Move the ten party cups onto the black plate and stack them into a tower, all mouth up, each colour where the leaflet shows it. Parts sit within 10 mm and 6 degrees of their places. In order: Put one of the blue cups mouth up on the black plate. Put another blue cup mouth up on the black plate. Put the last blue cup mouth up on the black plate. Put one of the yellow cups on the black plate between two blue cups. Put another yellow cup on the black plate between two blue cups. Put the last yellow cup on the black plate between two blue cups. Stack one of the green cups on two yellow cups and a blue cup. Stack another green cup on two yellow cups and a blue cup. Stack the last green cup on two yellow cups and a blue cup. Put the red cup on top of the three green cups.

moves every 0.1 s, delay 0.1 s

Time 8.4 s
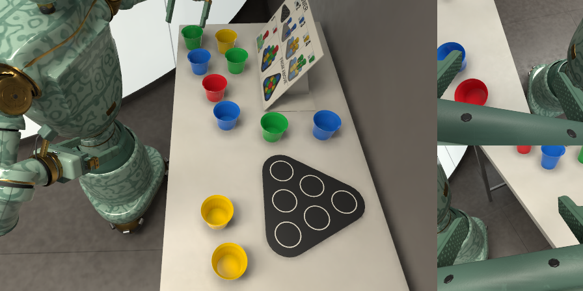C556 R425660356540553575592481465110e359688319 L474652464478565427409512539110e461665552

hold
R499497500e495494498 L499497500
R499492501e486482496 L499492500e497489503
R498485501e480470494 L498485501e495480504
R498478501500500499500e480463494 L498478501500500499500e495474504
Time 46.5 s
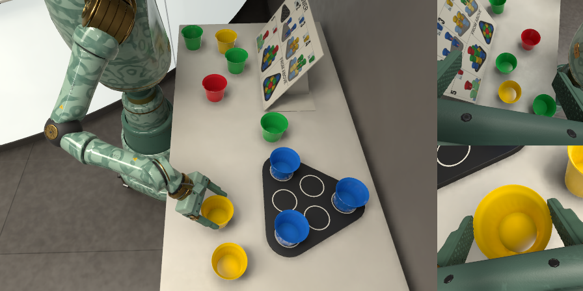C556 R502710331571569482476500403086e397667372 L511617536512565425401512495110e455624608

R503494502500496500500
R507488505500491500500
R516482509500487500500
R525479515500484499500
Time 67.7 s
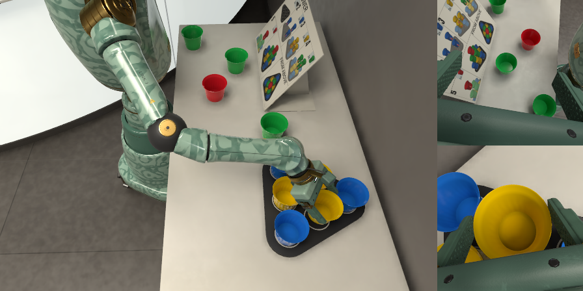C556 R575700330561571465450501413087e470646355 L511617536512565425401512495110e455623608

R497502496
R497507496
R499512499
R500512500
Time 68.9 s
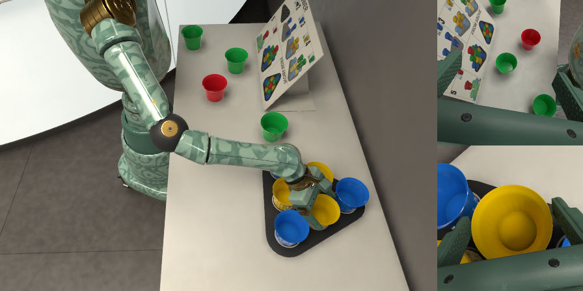C556 R574706329561571465450501413096e471649356 L511617536511565425401511495110e455623608

hold
hold
R500487500
R500476501500499500500
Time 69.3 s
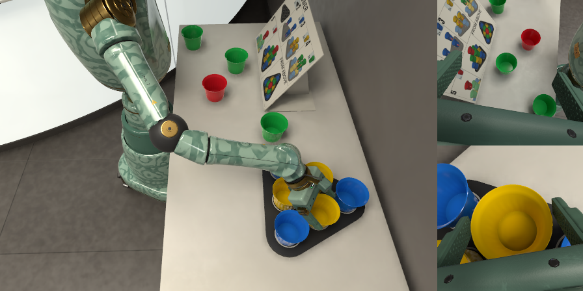C556 R574706329561571465450500413096e471649356 L511617536511565425401511495110e455623608

R498476508500494499500
R496484519500487499514
R493487535500483500500
R489488548501482500500
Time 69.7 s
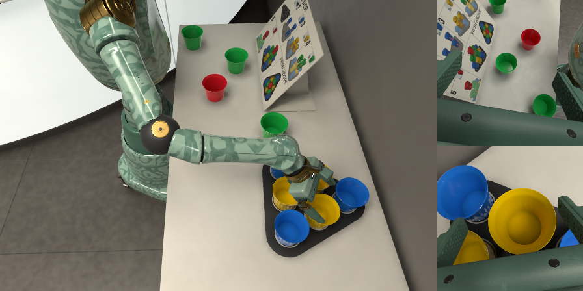C556 R573697334565571472460501408110e467644352 L511617536511565425401511495110e455623608

R486490557501482500500
R485491560501483500500
R485492561501484500500
R485493560501485500500
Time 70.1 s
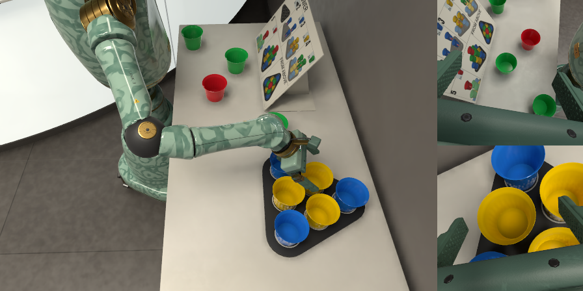C556 R568693357570571489484501401110e460640347 L511617536511565425401511495110e455623608

R484495561501485500500
R484495561501484500500
R483497561501483500500
R482497561501482500500
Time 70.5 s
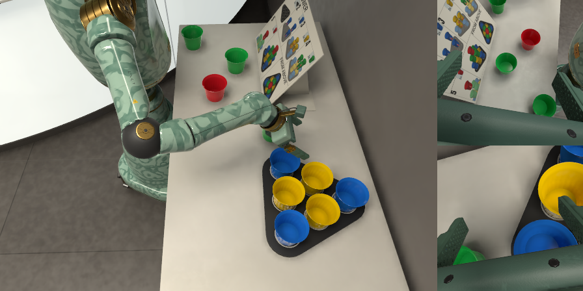C556 R561691382571571505505501400110e459640347 L511617536511565425401511495110e455623608

R481498561501481499500e505504503
R479499561501480499500
R478499559501480499500
R476499559501479499500
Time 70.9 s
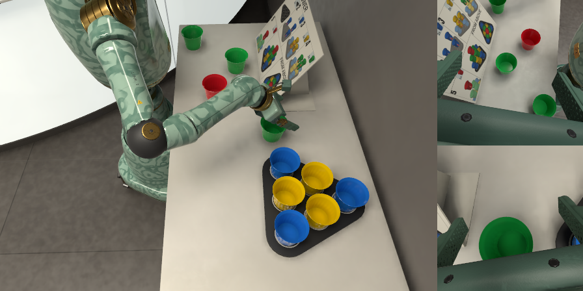C556 R554690407567570524532501405110e461642348 L511617536511565425401511495110e455624608

R475499558501479499500
R473499557501480499500
R471497556501481499500
R470497555501482499500
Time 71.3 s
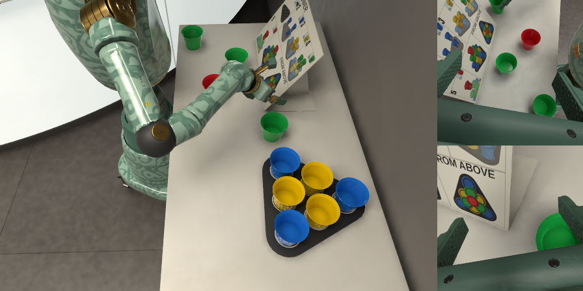C556 R543690431559569542557501418110e464647352 L511617536512565425401512495110e455624608

R470496555501483499500
R470496554501484499500e516513518
R470497554501484499500
R470498554501484499500
